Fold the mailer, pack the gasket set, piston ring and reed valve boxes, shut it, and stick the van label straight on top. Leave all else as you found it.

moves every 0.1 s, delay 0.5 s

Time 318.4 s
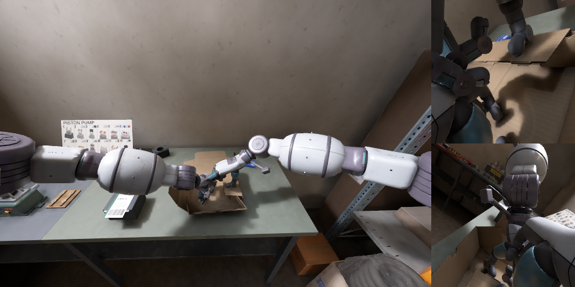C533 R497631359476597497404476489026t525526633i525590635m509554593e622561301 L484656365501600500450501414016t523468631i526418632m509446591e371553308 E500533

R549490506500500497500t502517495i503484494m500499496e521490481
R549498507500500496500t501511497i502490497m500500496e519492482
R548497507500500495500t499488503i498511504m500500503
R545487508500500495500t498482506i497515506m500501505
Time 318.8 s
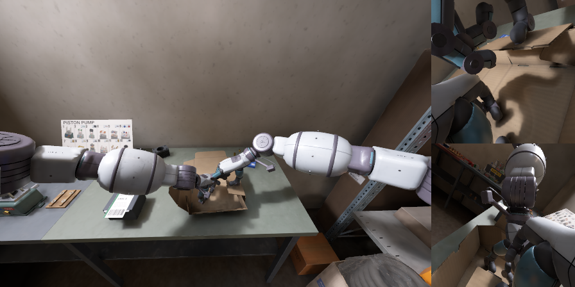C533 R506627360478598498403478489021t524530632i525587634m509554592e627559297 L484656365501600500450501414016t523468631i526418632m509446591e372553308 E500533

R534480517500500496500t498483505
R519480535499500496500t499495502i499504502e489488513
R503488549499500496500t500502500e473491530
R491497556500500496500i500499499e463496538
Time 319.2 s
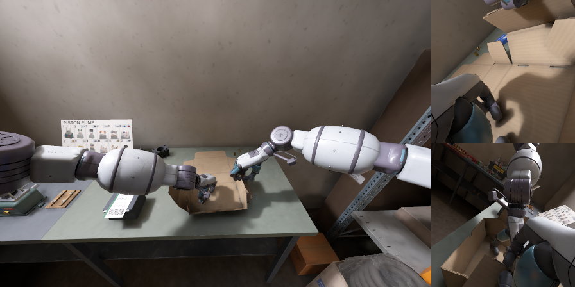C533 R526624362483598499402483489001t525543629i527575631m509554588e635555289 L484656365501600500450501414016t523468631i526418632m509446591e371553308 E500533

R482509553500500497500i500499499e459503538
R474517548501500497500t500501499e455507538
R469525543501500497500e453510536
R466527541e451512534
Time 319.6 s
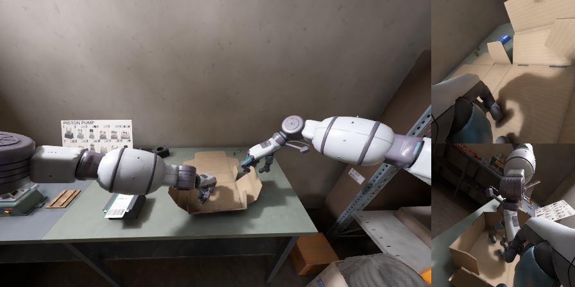C533 R536617373487599499401487489022t524528634i525587636m509555593e633551292 L484656366500600501450501414016t523468632i526418633m509446591e371553308 E500533

R472523532501500498500
R484512518
hold
hold
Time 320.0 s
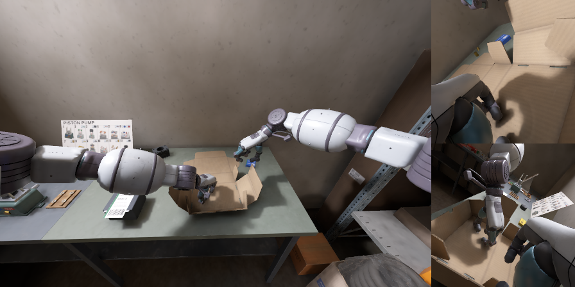C533 R527622392491600498401491489019t524531633i525586635m509555593e616554307 L484656365500600500450501414016t523468632i526418632m509446591e371553308 E500533

R500501501
R499504502
R499514502
R500525501
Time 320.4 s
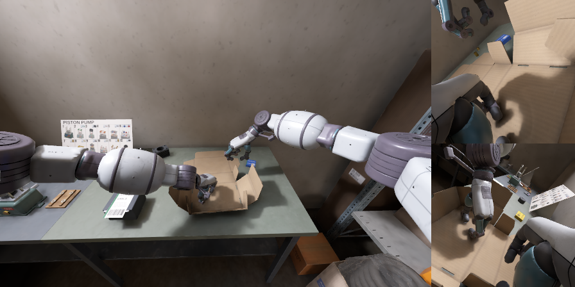C533 R520627400493600499401493489019t524531633i525586635m509555593e605556313 L484656365501600500450501414016t524468632i526418632m509446591e372553308 E500533

R500532501
R500533502e494514501
R500532502e493513502
R500531502e494513500
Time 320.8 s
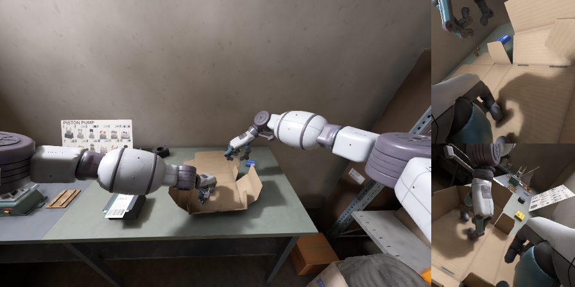C533 R520629400493600499401493489019t524531633i525586635m509555593e605557314 L484656365501600500450501414016t524468631i526418632m509446591e372553308 E500533

R500521501
hold
hold
hold
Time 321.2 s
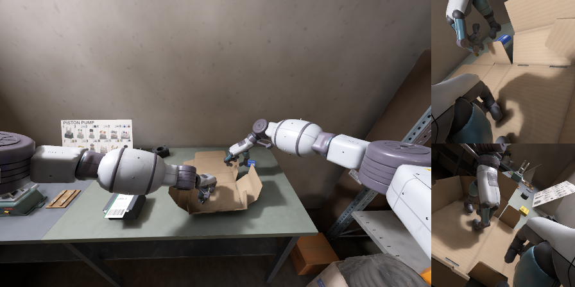C533 R520641401493600499401492489019t524531633i525586635m509555593e602563314 L484656365501600500450501414016t523468632i526418632m509446591e372553308 E500533

hold
Rt500503500i500497500
Rt500504500i500495500
hold
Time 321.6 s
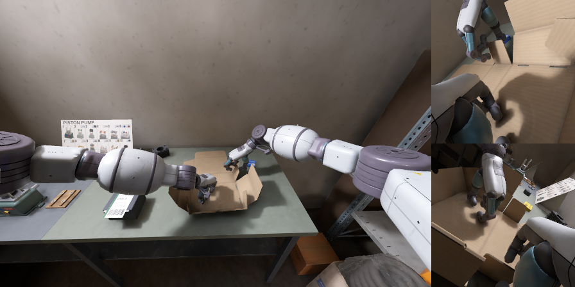C533 R520646401492600499401492489019t524531633i525586635m509555593e601566314 L484656365501600500450501414016t523468632i526418632m509446591e371553308 E500533

Rt500503500i500495500
Ri500495500
hold
Rt500502500i500495500
Rt500503500i500495500
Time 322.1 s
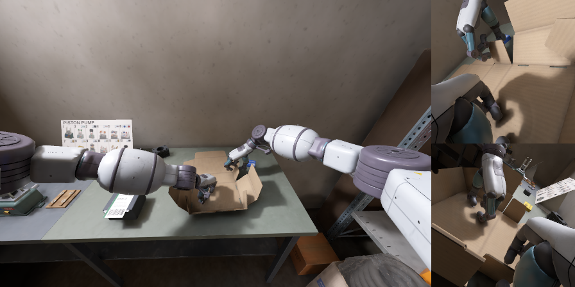C533 R520646401493600499401493489014t524534633i526582635m509555593e601566314 L484656365501600500450501414016t523468631i526418632m509446591e372553308 E500533

Rt500503500
Rt500503500i500495500
Rt500504500i500495500
Rt500504500i500495500
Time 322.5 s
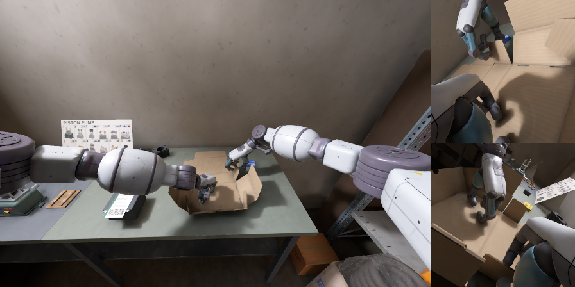C533 R520646401493600499401493489009t524536633i526577635m509555593e601566314 L484656365501600500450501414016t523468631i526418632m509446591e372553308 E500533

Rt500504500i500495500
Rt500504500i500495500
Rt500504500
Rt500505500i500498500
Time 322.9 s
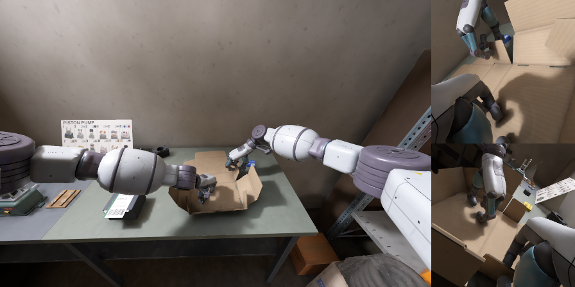C533 R520646401493600499401493489003t524540633i527571635m509555593e601566314 L484656365501600500450501414016t523468631i526418632m509446591e372553308 E500533

R498499499501501497500t500502499i500498499m500500499
R493496495503501491500t501505497i501494496m500500496
R490493490505503487500t502508495i502490494
R490490485507505487500t502509495m500500496
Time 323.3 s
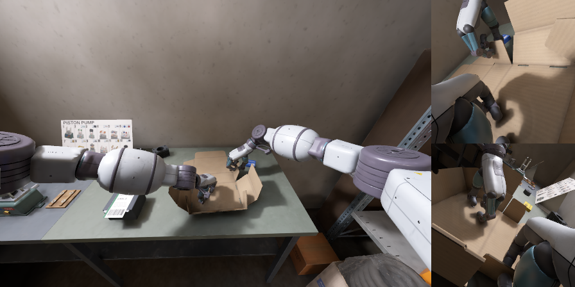C533 R520646401493600499401493489000t524544633i528566636m509555593e601566314 L484656365501600500450501414016t523468631i526418632m509446591e372553308 E500533

R493491481508509490500t502511495i502490494m500500496
R496492478509512494500m500500496e523467489
R497493477509514497500i502490494m500500496
R496495475509515500500m500500496
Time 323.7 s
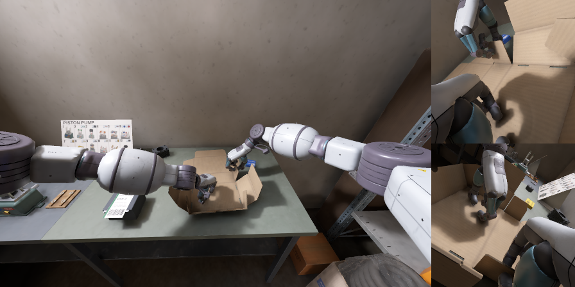C533 R518644399503600503400503491000t524545633i528565635m509555590e602561314 L484656365501600500450500414016t523468632i526418632m509446591e371553308 E500533

R495499475508515503500m500500496
R496501476508515506500
R496505478508514508500m500500496
R496508478508513509500e518499486
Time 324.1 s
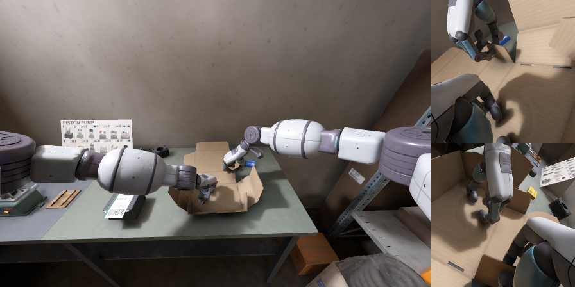C533 R517642392515598514401514507000t524546633i528564636m509555586e610548311 L484656365500600500449500414016t524468632i526418632m509446591e371553308 E500533

R496511481507511508500
R497512484505508508500
R497514488504505506500
R499513492502502504500
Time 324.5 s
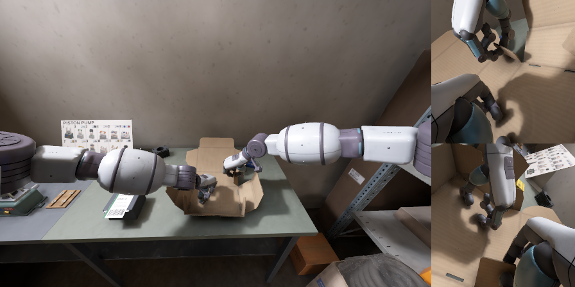C533 R517642384513597522405506529000t522545633i528564636m509555581e619542305 L484656365500600500450500414016t524468632i526418632m509446591e372553308 E500533

hold
hold
hold
R500512498
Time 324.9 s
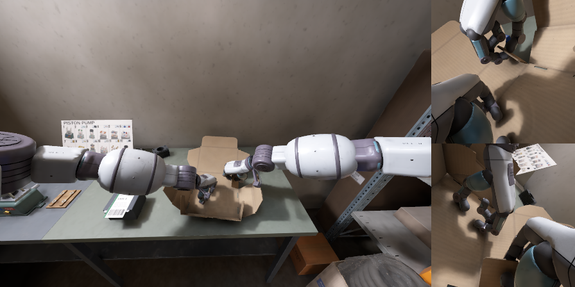C533 R516643379507595529409494541000t521547631i527567637m509555579e626548299 L484656365500600500450500414016t524468632i526418632m509446591e372553308 E500533

hold
hold
hold
hold
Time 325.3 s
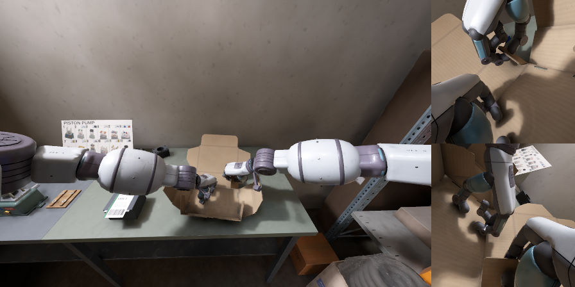C533 R515643378506595530410492542000t521547631i527567637m509556579e627549299 L484656365501600500450501414016t524468632i526418632m509446591e372553308 E500533

hold
hold
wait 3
R501510500 L499484501t500502502m500500501e499486500
R501508501 L498461501500501501500i499495503e494469497
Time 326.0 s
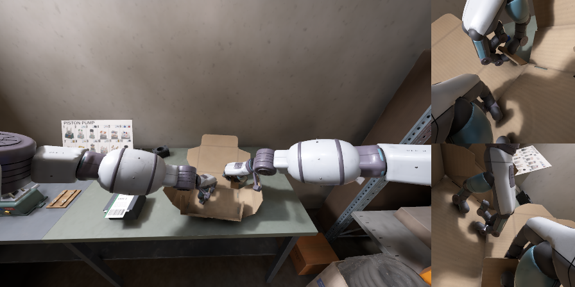C533 R515643378506595530410492542000t521547631i527567637m509556579e627549299 L484656365500600500450500414016t524468632i526418632m509446591e372553308 E500533

R502507500 L497444504500505500500t500503501i499496501m500500502e489457493
R502502499 L494447504500509499500e490458491
L492461506500515498500
L489475509500519498500
L487487511499520498500
L488492511499520498500
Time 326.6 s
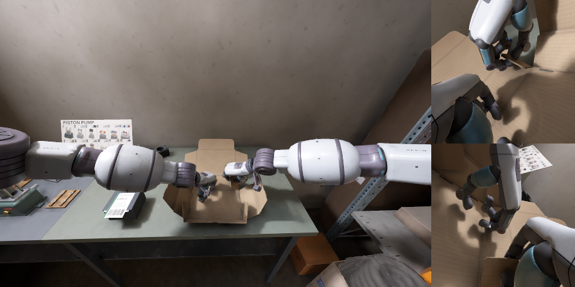C533 R515644377506595529409493542000t522547631i527568638m509555579e627548298 L484646364500600501449500414019t524470633i525414635m508446591e369543306 E500533

L489494511500519497500
R500504500 L490495511500518497500e492510495
L489497510500518497500e484536492
L488498510500520497500e484551492
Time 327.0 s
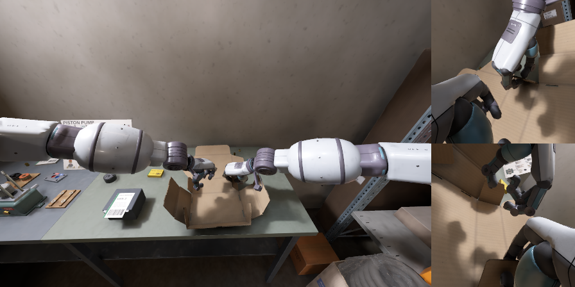C533 R516643377506595530409493541000t522546631i527568638m509555579e627548298 L480632367502600501432502427022t524471633i525412635m508446593e366530303 E500533

L487498510500521497500e488547493
L488496511501521497500
L489496511501521497500
L489497511500521497500
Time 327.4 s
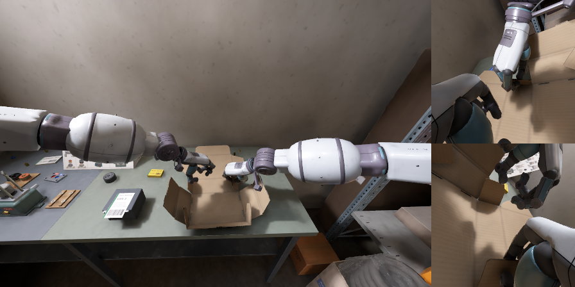C533 R515644378506595529409493541000t522546631i527568638m509555579e626548298 L476629372505600501415505447022t524471633i525412635m508446593e363533301 E500533

L488496512500521498500
L488497512501521498500e514513511
L489496512501521498500e516509513
L489497511500521498500e518508514
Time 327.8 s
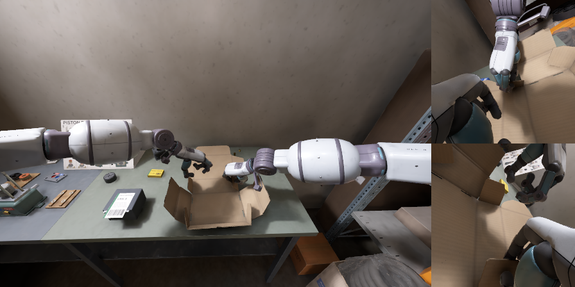C533 R516644377506595529409493541000t522546631i527568638m509555579e627548298 L471628376509600500404509473022t524471633i525412635m508446593e360549299 E500533

L489497512500521498500e521508515
L488496513501521498500e523505516
L491497510500517499500
hold
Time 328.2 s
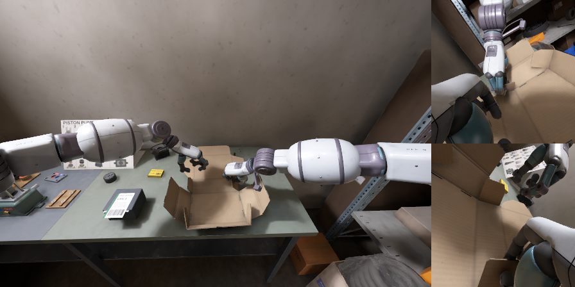C533 R516644378506595529409493541000t522546631i527568638m509555579e627548298 L466626380513599498401513502022t524471633i525412635m508446593e365555302 E500533

hold
L500500500
hold
hold
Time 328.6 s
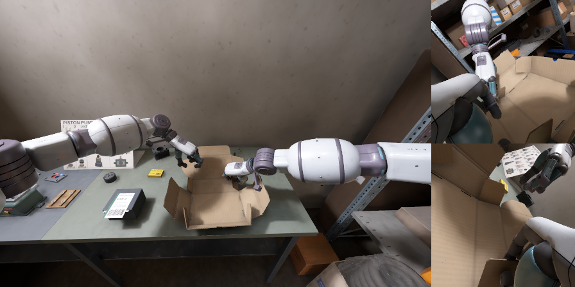C533 R516644378506595529409493541000t522546631i527568638m509555579e626548298 L462624385516599496406516530022t524471633i525412635m508446593e372558308 E500533

hold
L500501500
hold
Rt503509498i503485491
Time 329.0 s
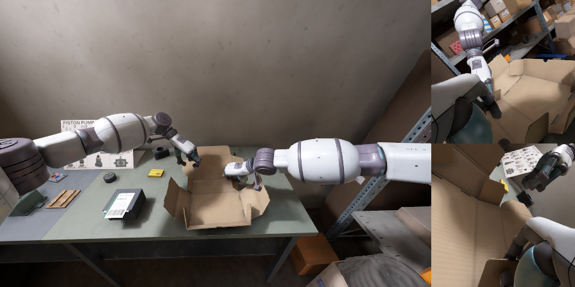C533 R516644378506595529409493541000t522546631i527568638m509555579e626548298 L461624385515599494407516534022t524471633i525412635m508446593e374557309 E500533

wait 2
L506500489500493501500t500503500i500497500
L512500478500485502500t500507503i499493503
L514500471500481503500t497510509i498493507
L515500470500480503500t496511514i497489514e473486480
L516500471500480503500t498509515i498490516e476482482
L516499472500480503500t500509511i499493511e479481483
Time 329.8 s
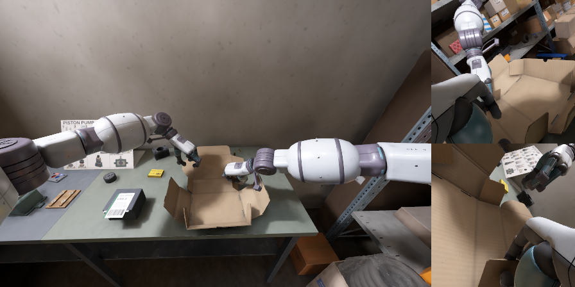C533 R515644377506595529409493541000t522546631i527568638m509555579e626548298 L461624385514599494407515533022t524471633i525412635m508446593e372557308 E500533

L515500472500480502500t502506506i500495505e483481485
L515499472500480502500e487477488
L515500472500481503500t502501500e493473493
L515501472500481503500t501501500e497471496
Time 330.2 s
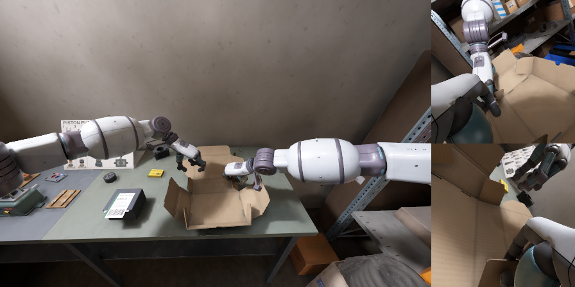C533 R516644378506595529409493541000t522546631i527568638m509555579e627548298 L467624374511599497401511508040t521483645i522400647m508446593e362552300 E500533

L515500474500481503500t499501500
L515501473499481503500t498501500e502481500
L515502473499481503500t498500500e500498500
L515507474500481502500e502511502
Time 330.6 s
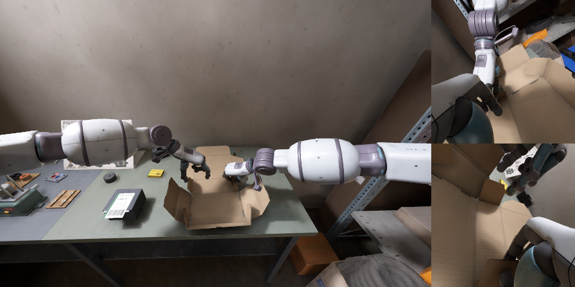C533 R516644378506595529409493541000t522546631i527568638m509555579e626548298 L473624363507600499402507481050t523490653i522393655m508446593e356543295 E500533

L513520478500483502500e503519505
L510533484500487501500e506526507
L506544490500492501500e506531507
L502545497e505529505
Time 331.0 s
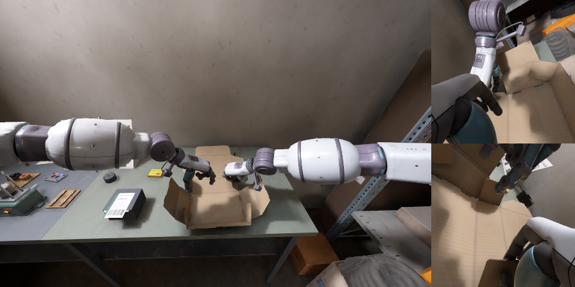C533 R515644378506595529409493541000t522546631i527568638m509555579e626548298 L479624352503600500410502456052t522491653i522393655m508446593e356535295 E500533

L500542500
L499536501
L500529500
L500524500
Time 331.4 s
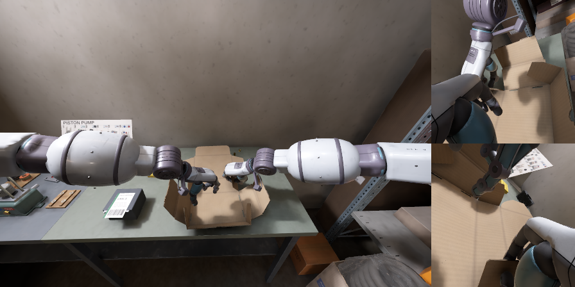C533 R515644378506595529409493541000t522546631i527567638m509555579e626548298 L484633344500600499421500438051t521491653i522393655m508446593e358544297 E500533

L499515500
Li500498500
L498515500i500498500
Li500498500
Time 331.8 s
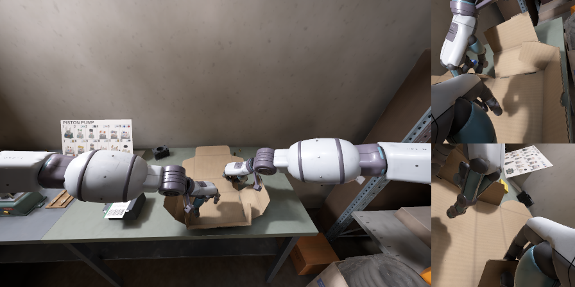C533 R515644377506595529409493541000t522546631i527567638m509555579e627548298 L484649343500600500422500437051t521491653i522393655m508446593e360554298 E500533

hold
Rt503511496i503484489 Li501497501
R501504498t504513495i504482487
R502504495501501501500t504514495 Li501496501
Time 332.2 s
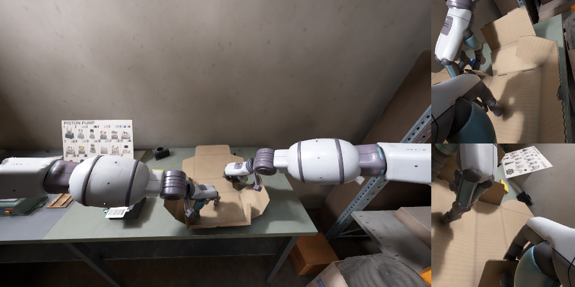C533 R515644378506595530409493541000t522546631i527567638m509555579e626548299 L484650344501600501422501437051t521491653i521394654m508446593e360555299 E500533

R502504491 Lt501500501
R502504490 Li501495500
R502505489500501500500
R502506489 Lt501500500
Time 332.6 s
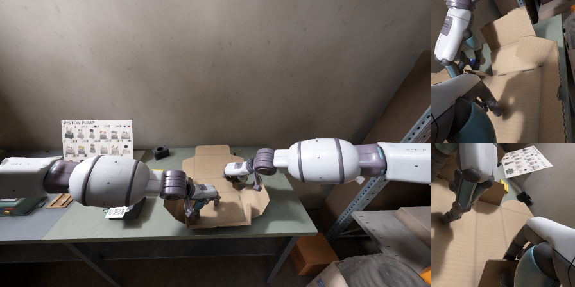C533 R516643378506595530409493541000t522547631i528567638m509555579e627548299 L484650344501600501422501437051t521491653i521395655m508446593e360555299 E500533

R501507488499501500500 Li501494500
R501508487e506505494 Lt501500500
R501509487e505506494
R502510488499501501500e506507493
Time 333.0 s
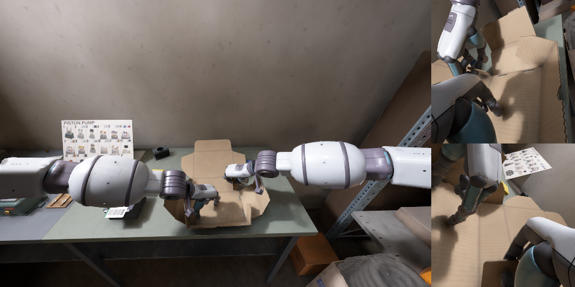C533 R516643374506595531410492542000t520547632i527567637m509555579e629550296 L484650344501600501422501437050t521491654i521395655m508446593e360555299 E500533

R501511489t507514493i503485489 Li500494500
R501513488499501500500 Li500493500
R501514488499501500500 Lt501501500
R502515489
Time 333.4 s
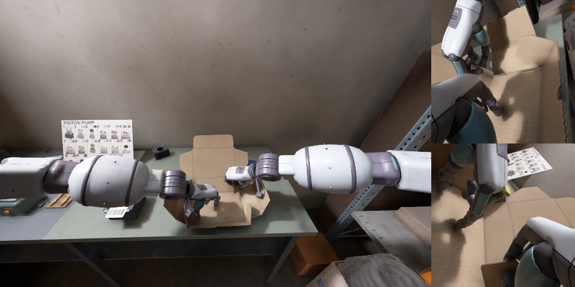C533 R517643369506595530410492543000t519547632i528565636m509555577e632552294 L484650344501600501422501437050t521491653i522394655m508446593e360555299 E500533

R502515491
R501515492t508514492i502486491m500500503 Li500493500
R501514496498501500500t507514493i502486490 Lt501502500
hold
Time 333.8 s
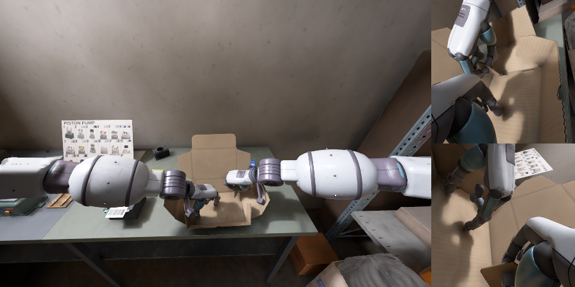C533 R517644365507595531411492544000t519547633i529564636m509556576e634554292 L484650344501600501422501437050t521490653i521394655m508446593e360555299 E500533

hold
hold
R501508501 L499512501i501492499
R501506502 L499509502t501503500
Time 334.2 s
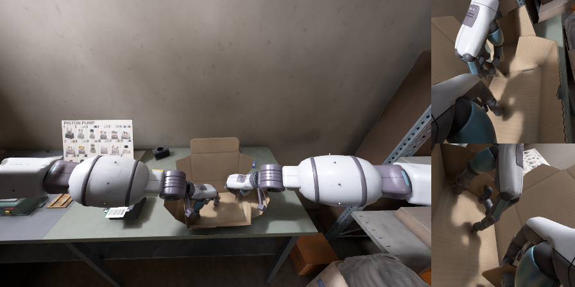C533 R517646362507595532411491545000t520547633i528564636m509556574e635557290 L484650344501600501422501437050t521490653i521394655m508446593e360555299 E500533

R501506505497501501500 L499508506499501501500
R502506510 L499508512e506495506
R503507517498502500500 L499507520499502501500i499496500
R504509524499503500500e491498510 L499507527499502501500i499498501
R505510530499504500500e490498511 L499507532499503501500t498497501i499502501
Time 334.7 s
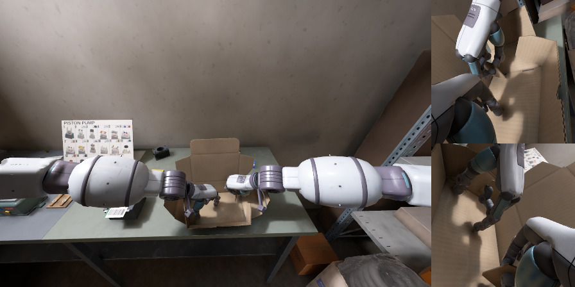C533 R517646361507595532411492545000t520547633i528564636m509556575e635557290 L484650344501600501422501437052t522490653i522390654m508446593e360555299 E500533

R505511531499504500500 L498508533500503501500t498491501i499510501m500500499
R504511528499503500500 L498508530500503502500t499482500i500520500m500500496
R505511524499502500500 L498508525t499469497i502531497
R505512518 L498508517499501501500t500463494i503537495m500500496
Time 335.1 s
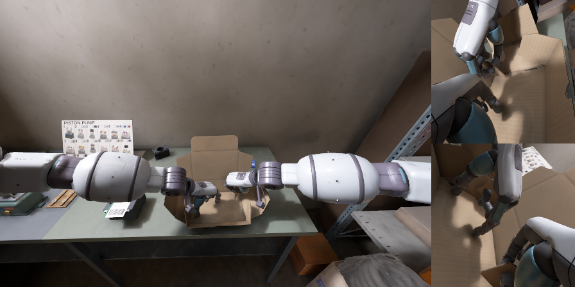C533 R517645366507595531412491547000t522547633i528564636m509557576e633556292 L484650350501600500420501439057t523494653i522387654m508446593e363552302 E500533

Lt500480496i502523496m500500496
Lt499500500i500503500m500500496
L499506501t498533504i496466503m500500503
Lt498534503i496459502m500499505
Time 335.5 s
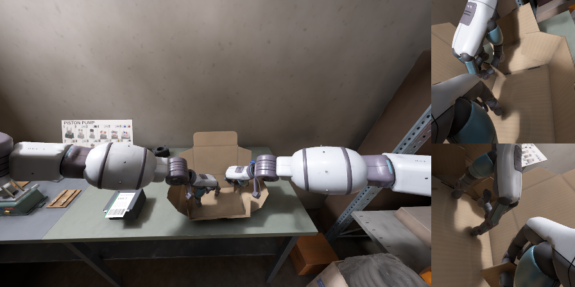C533 R517644375509595530414492550000t523546632i528564635m509557577e630554296 L484650361501600501418501443035t523479653i523401655m509446589e367548306 E500533

L499507502t499534502i497457500
Lt500515500i498469497m500500504
R504510501 L500509503t500504500i500486497
R504507495 L499510501i501510501
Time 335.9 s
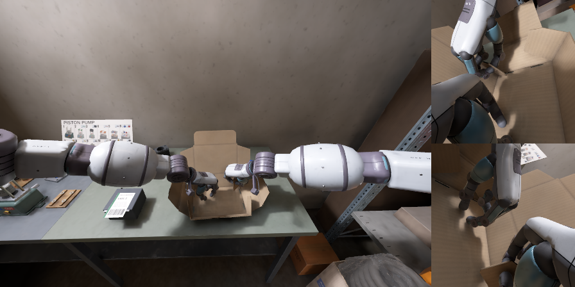C533 R517644376509595529414493551000t523546632i529564635m509557578e629553297 L484650362501600500418501443013t522465651i524419653m509446586e368548306 E500533

R503507492499499501500 Lt500499500i501517503
R502509492 Lt500498500i501516503
R501510493499499501500 Lt500495500i501517502
R500511493499499500500 Lt500493500i502518501
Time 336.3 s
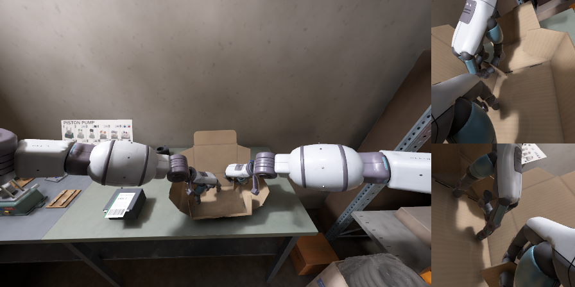C533 R517644376509595529414493551000t522546632i528564635m509557577e629553296 L484650362500600500418500443064t521495653i520375652m509446592e368547306 E500533

R500512494 L497510500t500492500i502517501
R500512494498499501500 Lt500492500i502516501
Lt499491501i501515501
Li501514501
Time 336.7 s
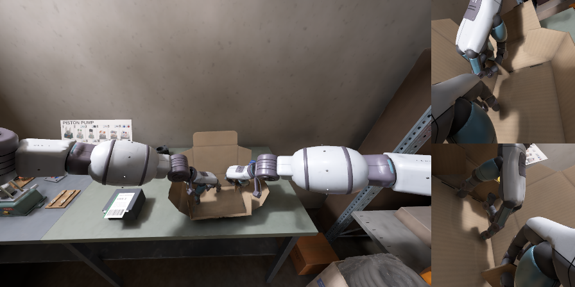C533 R518645372508595530413492550000t521547633i528564636m509556576e631554294 L484650362500600500418501443062t522497653i521383654m509446593e368548306 E500533

R500509499 Lt500492501
R500509499
hold
L497507498499497502500i501508500
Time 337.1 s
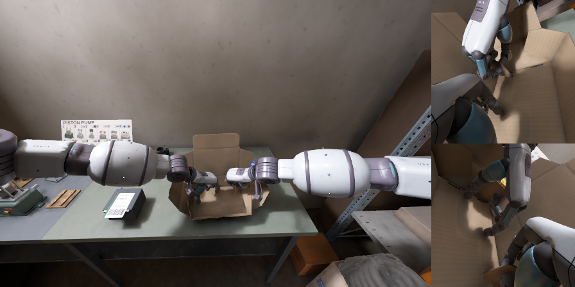C533 R518646371508595531413492548000t520547633i528564636m509556575e631555293 L484650362501600501418501443054t521494653i521392654m509446593e367548306 E500533

L498495494499491502500i501506500e495502496
L498482490499484501500i501505500e490501492
L500469489500480501500t500503500i500499500
L500464489500480500500t500505500i499493500
L499464488500480499500i499492500
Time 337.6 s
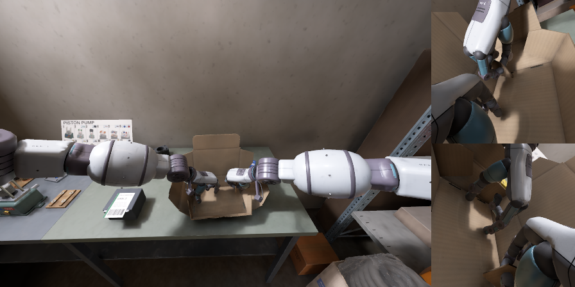C533 R518646371508595531413492548000t520547633i528564636m509556575e632556293 L484650362501600501418501443048t521490653i522397655m509446593e367548305 E500533

L496466488499481497500i499494500e490492491
L491468487499482495500
L486468488499483492500
L482471487499484489500
